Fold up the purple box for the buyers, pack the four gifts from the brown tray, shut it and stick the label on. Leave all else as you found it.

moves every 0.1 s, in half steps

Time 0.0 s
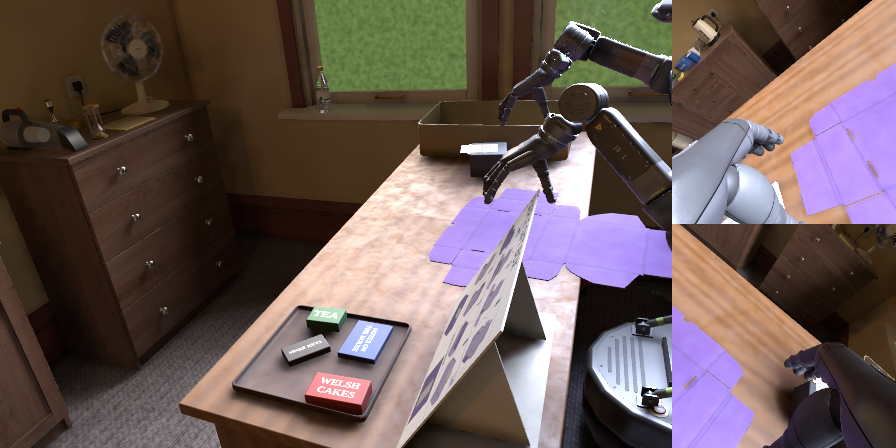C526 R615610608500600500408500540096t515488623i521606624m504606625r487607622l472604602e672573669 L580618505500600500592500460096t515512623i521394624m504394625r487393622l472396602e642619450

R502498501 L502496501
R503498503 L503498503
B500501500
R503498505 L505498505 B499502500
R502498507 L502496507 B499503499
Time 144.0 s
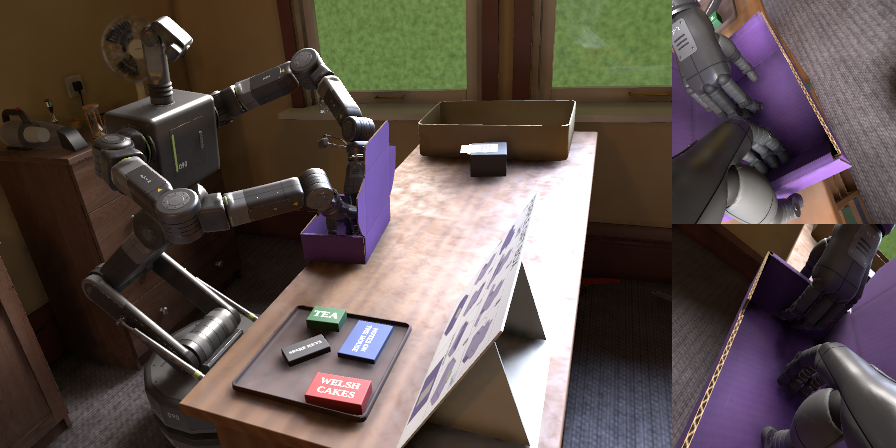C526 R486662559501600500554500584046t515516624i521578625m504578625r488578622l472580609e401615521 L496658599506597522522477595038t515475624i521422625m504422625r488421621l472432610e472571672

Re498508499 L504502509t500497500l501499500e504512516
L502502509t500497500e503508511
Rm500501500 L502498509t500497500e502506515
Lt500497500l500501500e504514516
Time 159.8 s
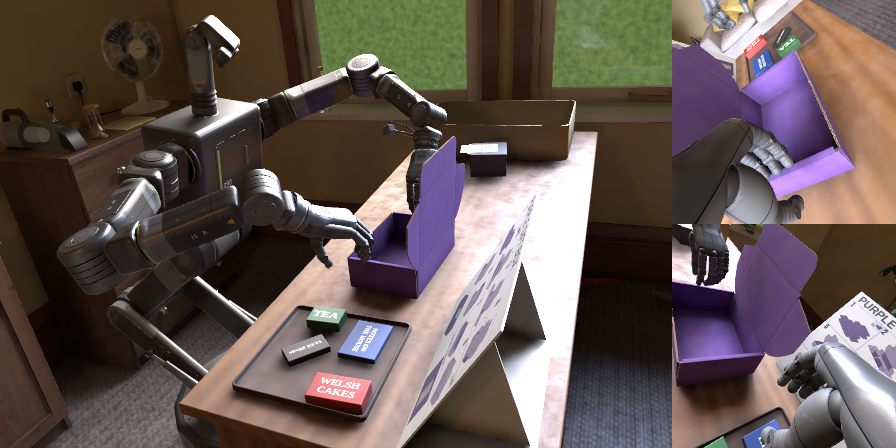C526 R488624473512597522595483527046t515516625i521577626m504578625r488578622l472580609e385600451 L535643562500600500534500594031t515477624i521430626m504430625r487430621l473428609e512576650

L499518502
L499518504
L500522506m500498502
L500526506m500497503
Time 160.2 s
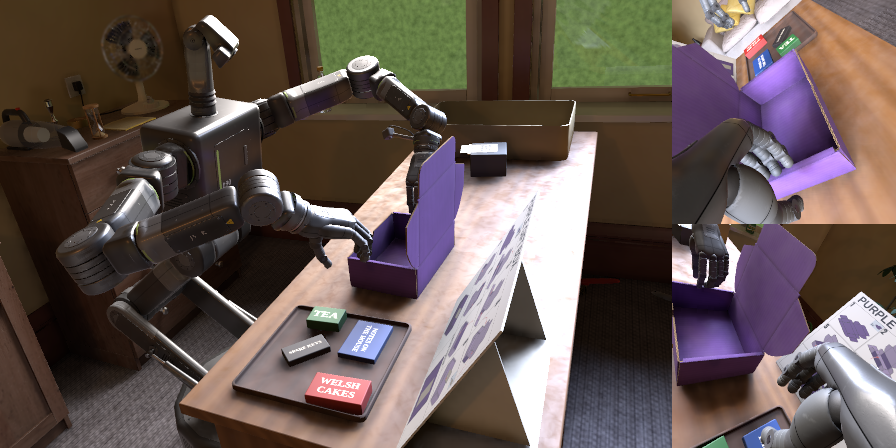C526 R488623473512597522595483527046t515516625i521577626m504578625r488578622l472580609e385600451 L535645561501600499534501594030t515477624i521431626m504433623r487430621l473428609e512577650

L500528506i500499500m500495504
L500528508
Lm500492505
Lm500491506r500498501
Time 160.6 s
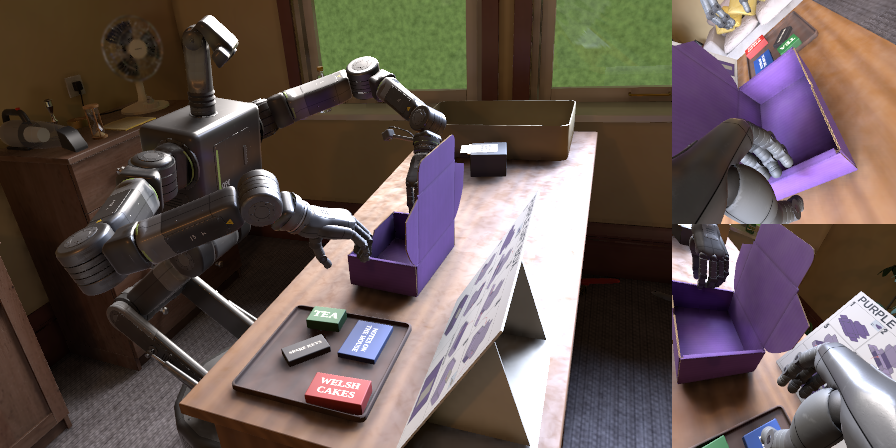C526 R488624473512597522595483527046t515516625i521577626m504578625r488578622l472580609e386600451 L535645561501600498534502594029t515477624i521430626m504435621r488431621l473428609e512578650

Lm499490506
Lm499489507
Lm499488507r500498501
Lm499487508r500498501
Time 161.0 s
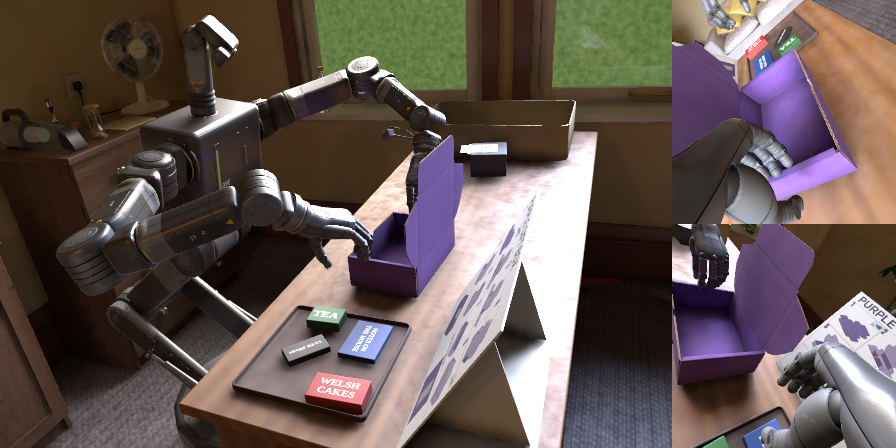C526 R488624473512597522595483527046t515516625i521577626m504578625r488578622l472580609e386600451 L535645561501600497534502594030t515477624i521430626m504434622r488430622l473428609e512578650

Lm499486508
Lm499485508
Lr500501499
Lm499484508
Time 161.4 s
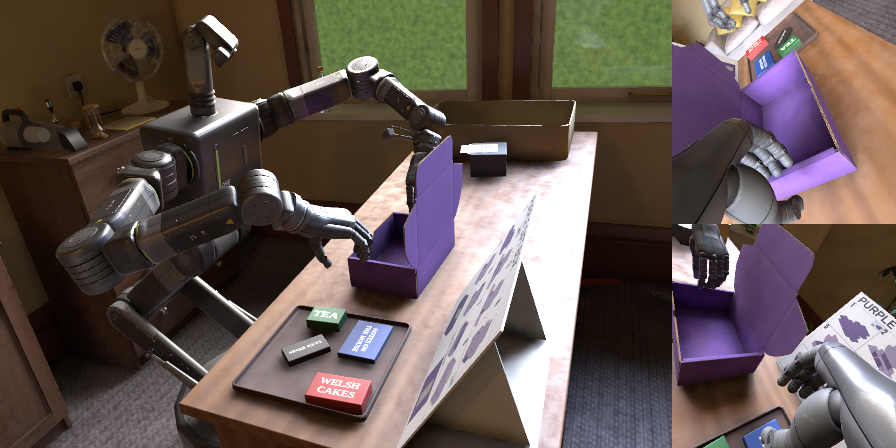C526 R488623473512597522595483527046t515516625i521577626m504578625r488578622l472580609e386600451 L535645561501600497534502594030t515477624i521430626m504433623r488429622l473428609e512578651

Lm499484507
hold
hold
Lm498484506
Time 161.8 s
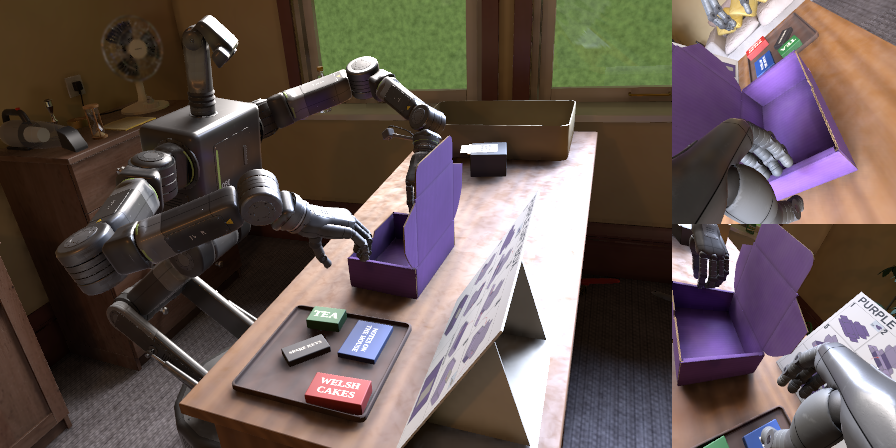C526 R488623473512597522595483527046t515516625i521577626m504578625r488578622l472580609e386600451 L535644561501600497534502594031t515477624i521430626m504432624r488430621l473428609e512578651

Lm498483506
R508512494497514503500t500495500i500505500m500505500r500505500l501504500 L504510507508506502500
R518534480491540512500t500489500i500511500m500511500r500511500l500511500 L510468509508516502500
R524552471485560517500t500485500i500516500m500516500r500516500l500515498 L515442506502512507500m499484505
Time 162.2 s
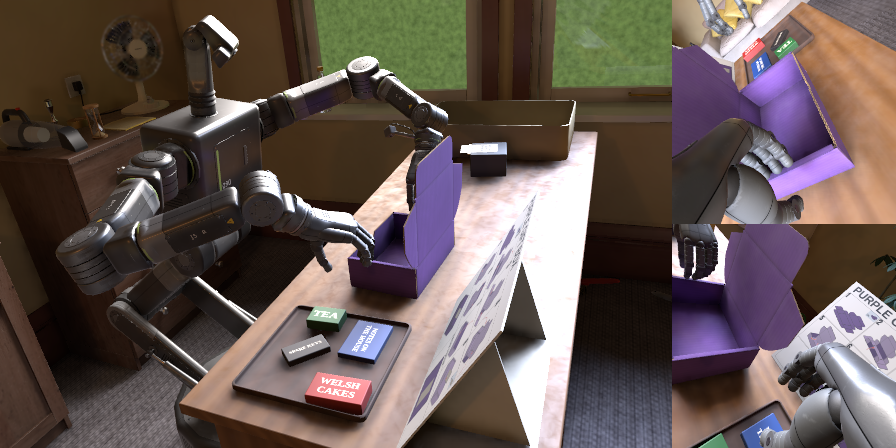C526 R489627471511598518598487516055t515512625i521582626m504582626r488583622l473585609e386600451 L536643562500600499538501592036t515477624i521430626m503422629r488430621l473428609e512578650

R525556468485568519500t500484500i500516500m500516500r500516500l500513496 L519434507494496513500m500499500
R521556468483568516500l500508497 L517452515488478520500m501511496
R523554469483568516500 L519466522485466523500m501513496
R519544476486554513500 L523478523484458527500m501509497
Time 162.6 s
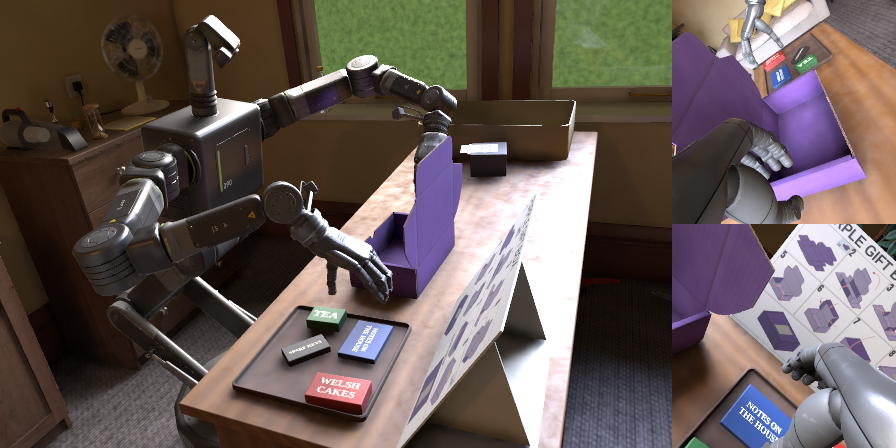C526 R494639463503600504595498470086t515496625i521598626m504598626r488598622l472598606e393601451 L539632564489599491527511596034t515477624i521430626m503426627r488430621l473428609e511577653

R512524487492530508500 L523482521484456529500m501504498
L522482518484458529500
L518480519484458527500
L518482519484458527500
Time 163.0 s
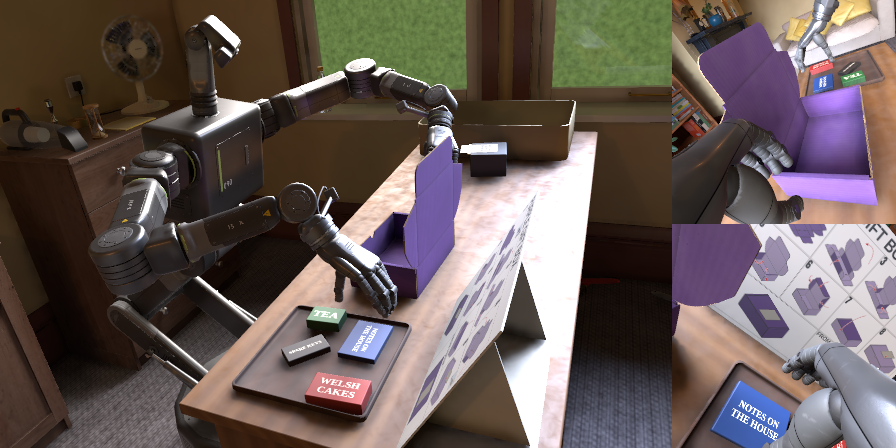C526 R496642461500600500591500458087t515496625i521598626m504598626r488599622l472599605e397602451 L543629567476594477498523597032t515477624i521430626m504430625r488430621l473428609e509580662

R498498501 L519482520484458527500e482506543
L519484520484456529500e483504539
L519482520482458528500
L518482519482458526500
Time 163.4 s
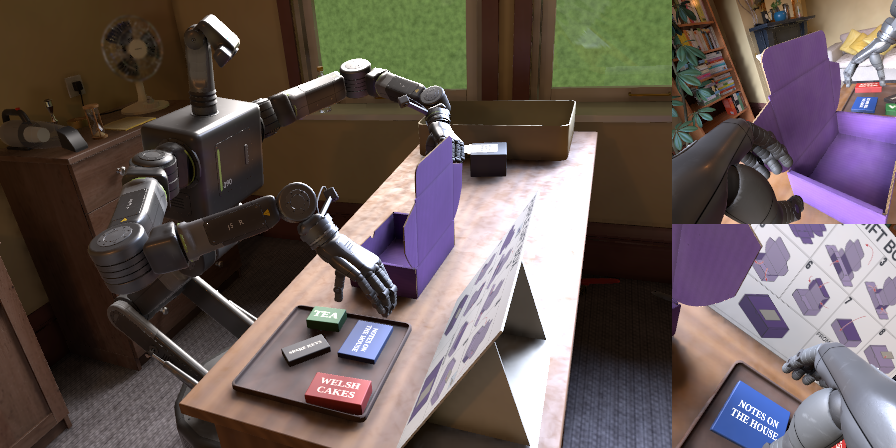C526 R496641461500600500591500458087t515496625i521598626m504598626r488599622l472599605e397602451 L547624570467583455460531586032t515477624i521430626m504430625r488430621l473428609e505581671

L518484519484458527500
L516482517484458527500
L516482519484458529500
L516482519484458527500
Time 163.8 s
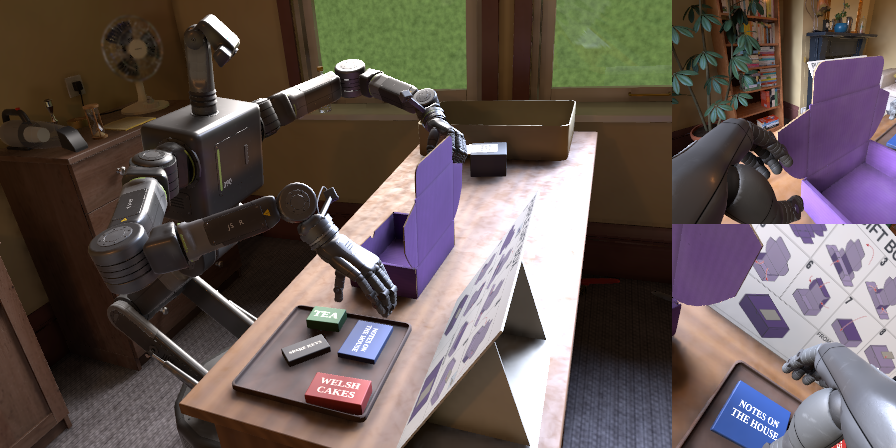C526 R496642461500600500591500458087t515496625i521598626m504598626r488599622l472599605e397602451 L551621573468572439434530569032t515477624i521430626m504430625r488430621l473428609e501582679

L516484519484458527500
L514482516482458526500
L514482518482456528500e479472515
L514482518484456529500e481456509
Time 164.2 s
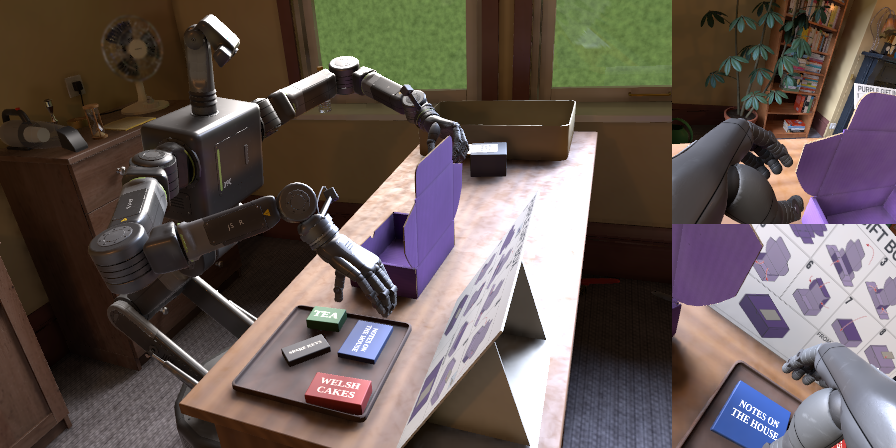C526 R496642461500600500591500458087t515496625i521598626m504598626r488599622l472599605e397602451 L555617576478556421410519539032t515477624i521430626m504430625r488430621l473428609e497579684

L514482516484458527500
L514480516484458527500
L514484516484458527500
L511486513488466522500
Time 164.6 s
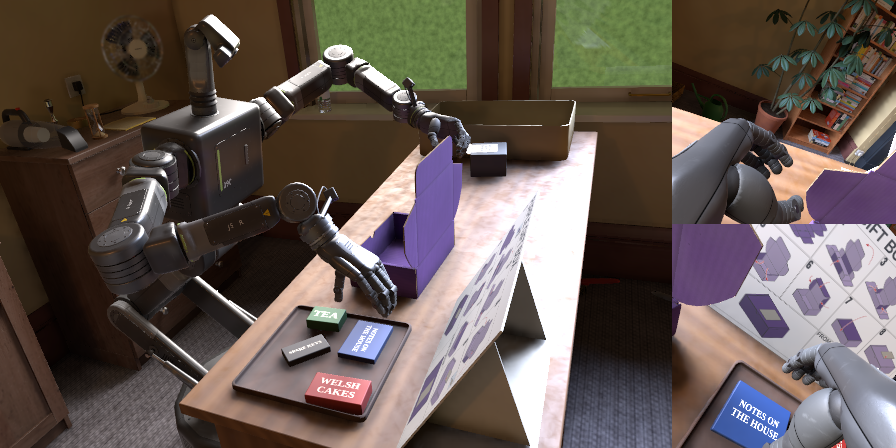C526 R496642461500600500591500458087t515496625i521598626m504598626r488599622l472599605e397602451 L559613579494544410400503509032t515477624i521430626m504430625r488430621l473428609e494571685

hold
L499496502499496504500
hold
hold
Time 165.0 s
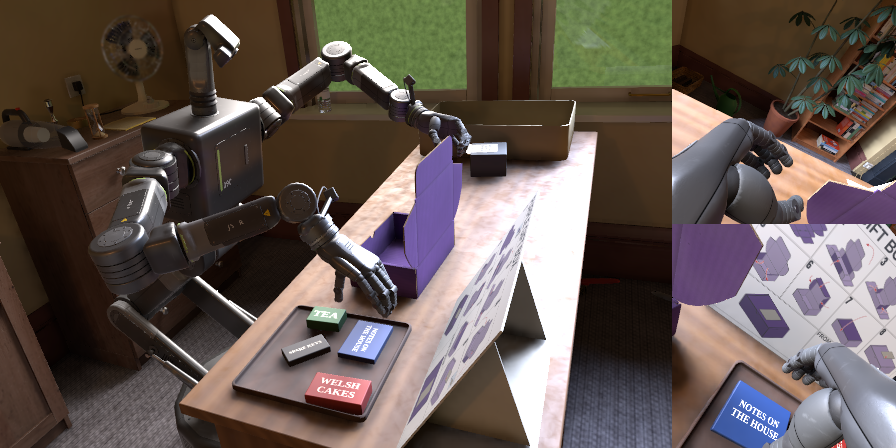C526 R496642461500600500591500458087t515496625i521598626m504598626r488599622l472599605e397602451 L560612580498541409400498501032t515477624i521430626m504430625r488430621l473428609e493569684

hold
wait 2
L494496500
hold
hold
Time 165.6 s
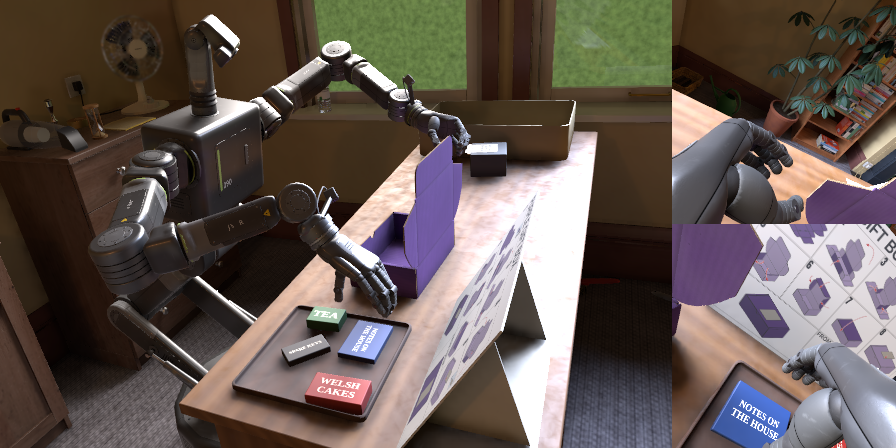C526 R496642461500600500591500458087t515496625i521598626m504598626r488599622l472599605e397602451 L559612580498541409400498501032t515477624i521430626m504430625r488430621l473428609e493569685

L498496501
hold
Rt500499500i500501500l500501499
R498520501t500502500i500499500l500499500
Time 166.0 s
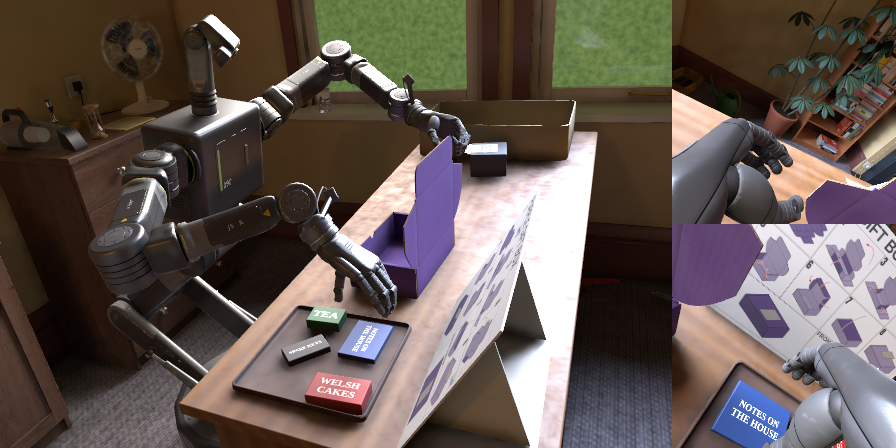C526 R496642461500600500591500458087t515495625i521598626m504598626r488599622l472599605e397602451 L559612580498541409400498501032t515477624i521430626m504430625r488430621l473428609e493569685

R497554503t500509501i500496501m500498500
R496580505t500503501i500499500m500499500l500500501
R499584504t500509501i500496501m500497500e499524502
R499568502t500495499i500502499m500501500
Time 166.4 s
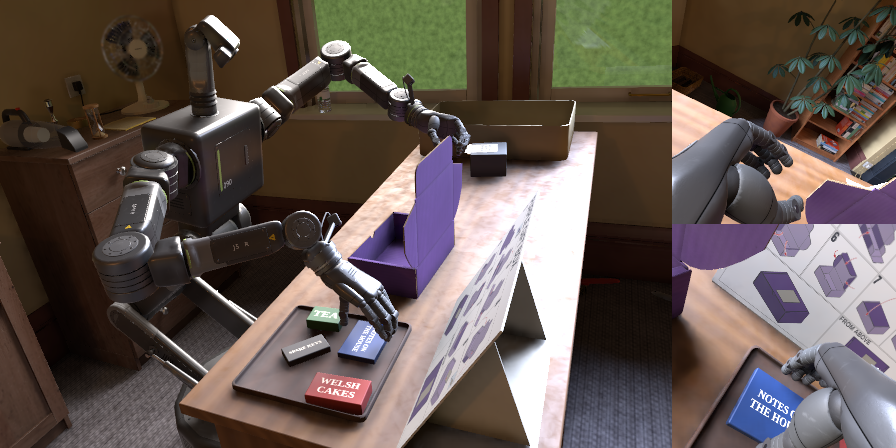C526 R496658462500600500591500458078t515502626i521595626m504596626r488599622l472598605e397607452 L559612580498541409400498501032t515477624i521430626m504430625r488430621l473428609e493569684

R498542499
R498516501
hold
hold
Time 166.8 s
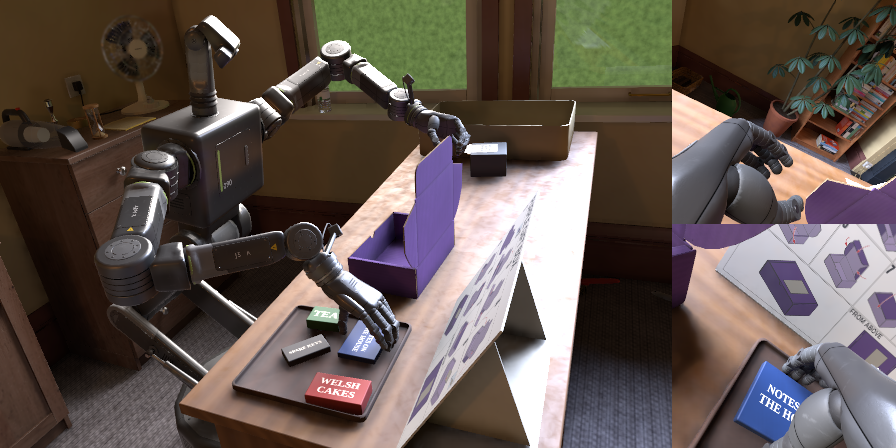C526 R495661462500600500591500458086t515496625i521598625m503598625r488599622l472598605e396608452 L559612580498541409400498501032t515477624i521430626m504430625r488430621l473428609e493569684

Rm501500500
Ri500499500l500503499
Rt500504500i500495500m501495500r500496500l501500500
Ri500495500m500495500l500499501
Rt500504500i500495500l500496502
Rt500504500i500495500m500495500r500496500l500496502
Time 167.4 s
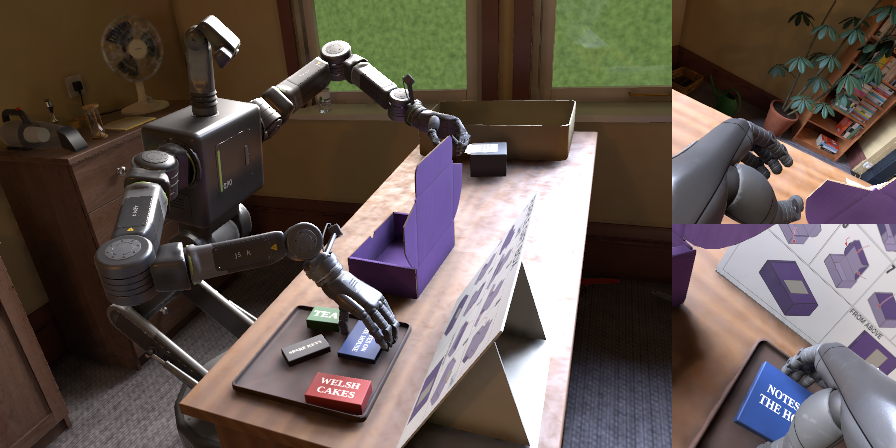C526 R496661462500600500591500458078t515500625i521593625m504594625r488595622l472598606e396608452 L559612580498541409400498501032t515477624i521430626m504430625r488430621l473428609e493569684

R498500499t500504500i500495500m500495500r500496500
Rt500504500i500495500m500495500r500496500l500496502
Rt500499500i500499500m500495500r500496500l500496502
Rm500495500r500496500l500496502
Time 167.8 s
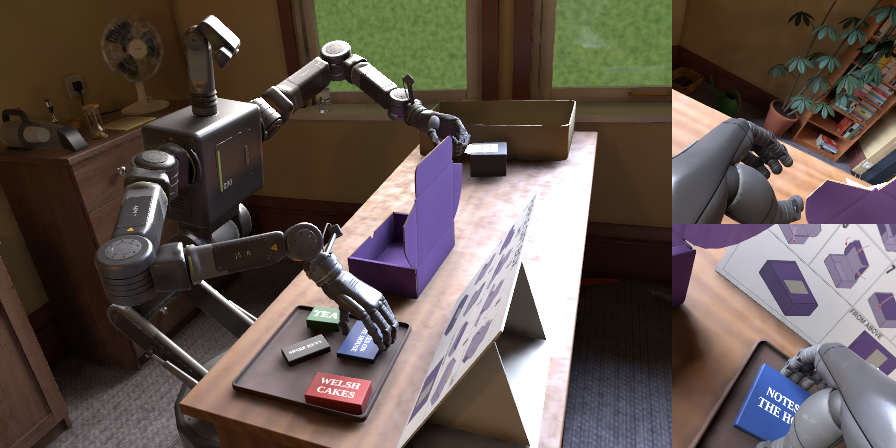C526 R496661462500600500591500458072t515502625i521589625m504590625r488590622l472592608e396608452 L559612580498541409400498501032t515477624i521430626m504430625r488430621l473428609e493569684

Rm500495500r500496500l500496501
Rm500495500r500496500l500495501
Rm500495500r500501500l500495500
Rt500503500i500498500m500500501r500501500
Rt500508500i500495500m500499500r500500499
Rt500513501i500493500m500498500r500499500
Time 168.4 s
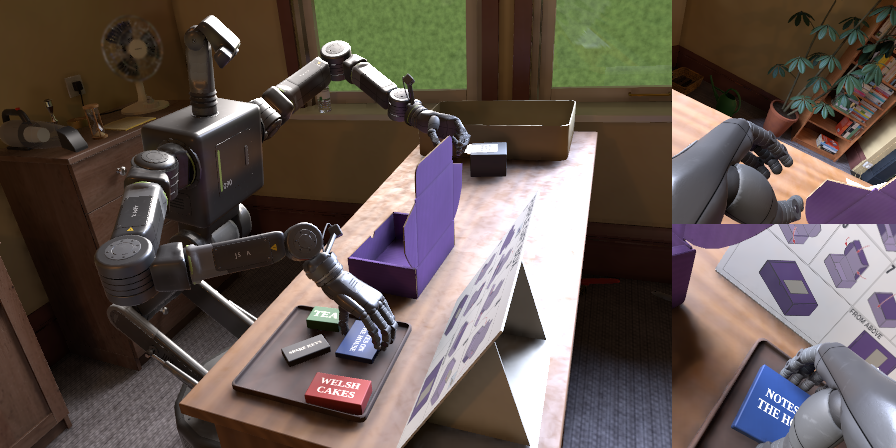C526 R495661462500600500591500458071t515501624i521588625m504588625r488588622l473584609e396608452 L559612580498541409400498501032t515477624i521430626m504430625r488430621l473428609e493569684

R499470502
R499424504t500513500i500493500m500495500r500498500l500499500
R498396522500502500500t500512500r500498500
R493404550
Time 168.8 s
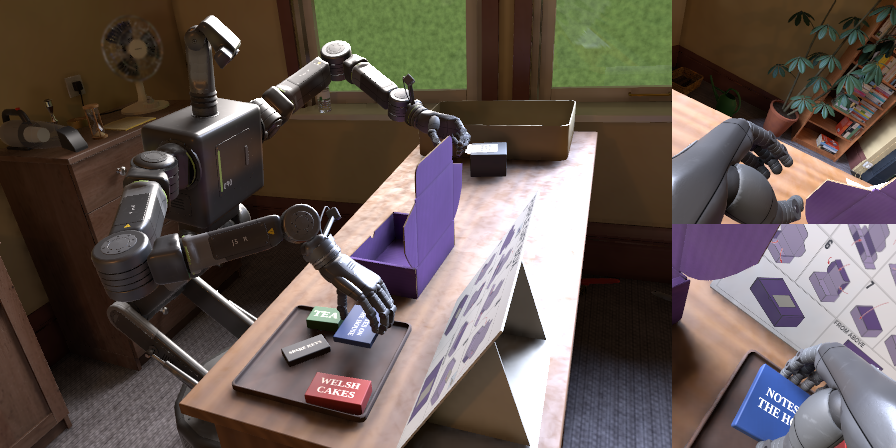C526 R496652462500600500591500458069t515503625i521587625m504588625r488588622l472584609e397605452 L559612580498541409400498501032t515477624i521430626m504430625r488430621l473428609e493569684

R493424579500504500500e529474502
R492436597e540476505
R500454608500504500500e561484513
R511466611500506500500e576490517
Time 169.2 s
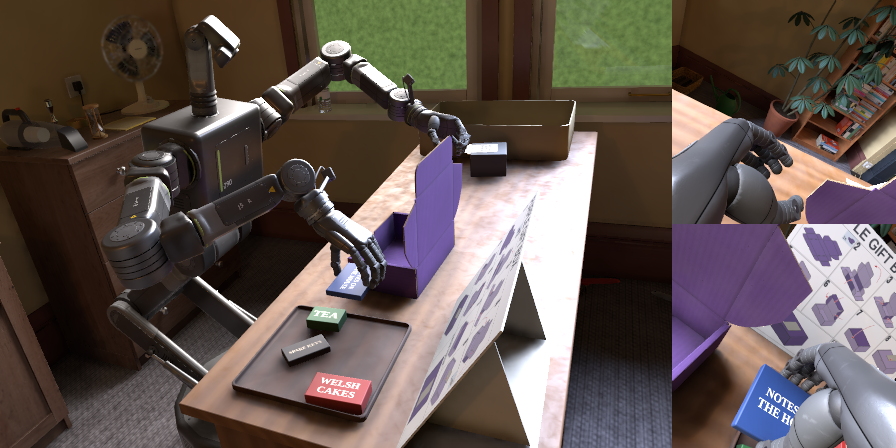C526 R494637482500600500589500455069t515502625i521587625m504587625r488588622l472583609e404601452 L559612580498541409400498501032t515477624i521430626m504430625r488430621l473428609e493569684

R528478609500506500500
R543488607500504500500
R553496608501504502500
R554500606500504500500
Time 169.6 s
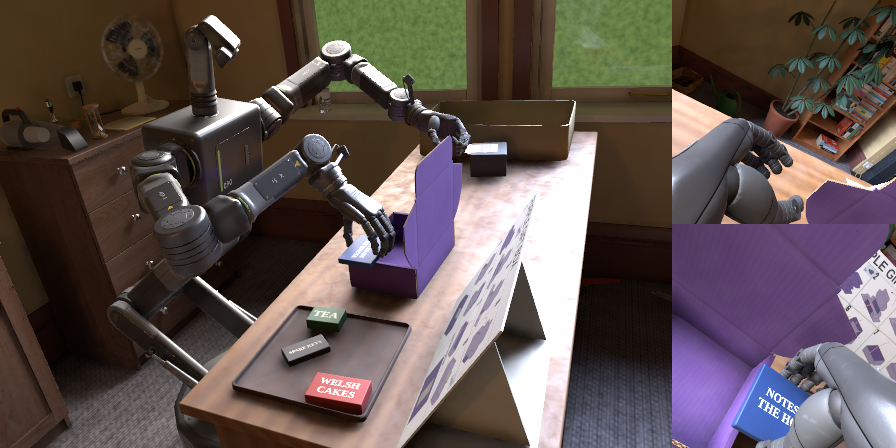C526 R502634504500600500587500452069t515502625i521587625m504587625r488588622l472583609e425600460 L559612580498541409400498501032t515477624i521430626m504430625r488430621l473428609e493569684

R557506603500504500500e602498567
R562512600e594498573
R549512571
R523508535
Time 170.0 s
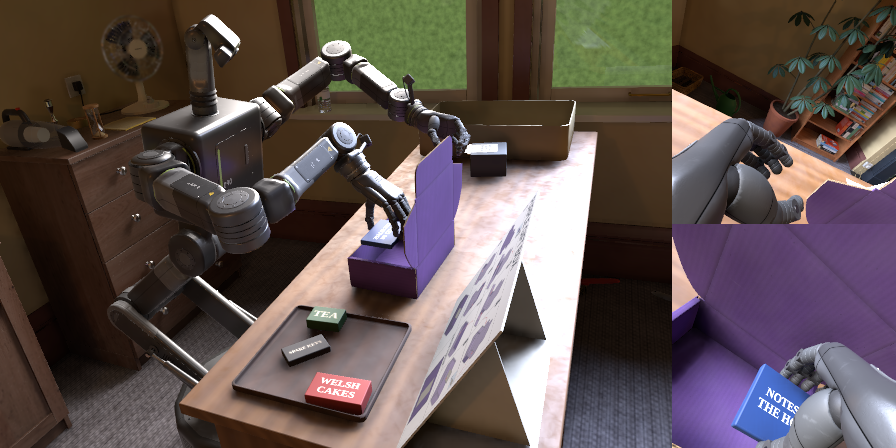C526 R513636522499600500587500450069t515502625i521587625m504587625r488588622l472583609e444600474 L559612580498541409400498501032t515477624i521430626m504430625r488430621l473428609e493569685

hold
L495496496
hold
hold
